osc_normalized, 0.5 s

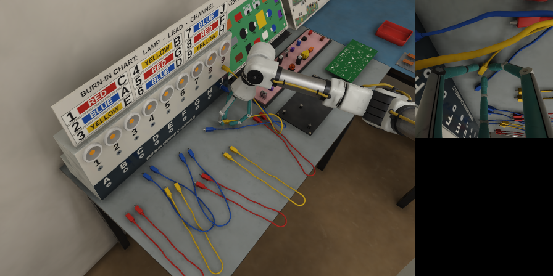R 626 -388 17, 21 23 -95, -73 69 0, 25, tips 0 -19 199, 16 9 199, -16 10 199. Base. Camera 266 264 957, 32 -48 -82, -82 -57 1

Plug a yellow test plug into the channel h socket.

[-0.001, 0.005, -0.018, 0.005, 0.004, 0.001, 0.73, 0.000, 0.013, 0.000, -0.006, -0.002, 0.004, 0.003, -0.009, 0.001, 0.000, 0.000, -0.001]
